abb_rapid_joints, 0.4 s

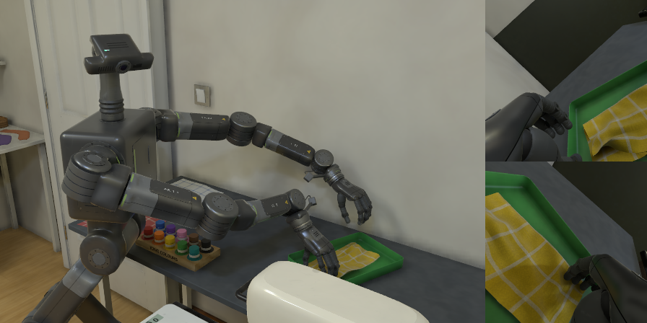R joints 66 -13 -83 42 27 -80 93, 585 62 19, -1 0 -100, 85 -52 -1, 78, tips 15 0 124, 21 92 125, 4 95 125, -13 91 121, -28 92 108. L joints 83 32 -107 43 -28 31 114, 698 234 104, 23 -18 -96, -73 62 -29, 35, tips 15 -22 125, 21 -72 126, 4 -72 125, -12 -73 122, -28 -75 109. Torso joints 325. Base. Camera 512 -1208 831, -12 93 -35, 99 13 0
T_ROB_R: MoveAbsJ [66.4,-12.7,-82.9,41.8,27.2,-80.2,93.2], vmax, fine, tool0;
T_ROB_R: g_MoveTo 78.3;
T_ROB_R: Set_thumb [14.7,-0.1,124.4];
T_ROB_R: Set_index [21.1,91.8,125.1];
T_ROB_R: Set_middle [3.9,94.6,124.9];
T_ROB_R: Set_ring [-13.0,91.2,121.4];
T_ROB_R: Set_little [-27.6,91.7,108.3];
T_ROB_L: MoveAbsJ [83.2,31.7,-107.1,43.4,-27.9,30.5,114.4], vmax, fine, tool0;
T_ROB_L: g_MoveTo 35.2;
T_ROB_L: Set_thumb [15.0,-21.5,124.7];
T_ROB_L: Set_index [20.8,-71.7,125.7];
T_ROB_L: Set_middle [4.0,-71.9,125.4];
T_ROB_L: Set_ring [-12.5,-72.9,121.9];
T_ROB_L: Set_little [-28.0,-74.8,108.9];
Set_torso [325.0];
Set_base [0.0,0.0,0.0];

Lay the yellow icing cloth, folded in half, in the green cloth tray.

T_ROB_R: MoveAbsJ [66.5,-12.2,-82.6,43.1,27.4,-81.1,93.4], vmax, fine, tool0;
T_ROB_R: g_MoveTo 91.9;
T_ROB_R: Set_thumb [14.8,-5.6,123.7];
T_ROB_R: Set_index [21.1,96.7,125.3];
T_ROB_R: Set_middle [3.9,104.2,124.9];
T_ROB_R: Set_ring [-13.0,97.6,121.5];
T_ROB_R: Set_little [-27.7,97.3,105.7];
T_ROB_L: MoveAbsJ [83.2,31.7,-107.1,43.5,-27.9,30.5,114.4], vmax, fine, tool0;
T_ROB_L: g_MoveTo 35.5;
T_ROB_L: Set_thumb [15.3,-21.6,124.9];
T_ROB_L: Set_index [20.7,-71.7,125.9];
T_ROB_L: Set_middle [4.0,-72.1,125.5];
T_ROB_L: Set_ring [-12.5,-72.7,121.9];
T_ROB_L: Set_little [-27.9,-75.1,109.0];
Set_base [0.0,-0.1,0.0];
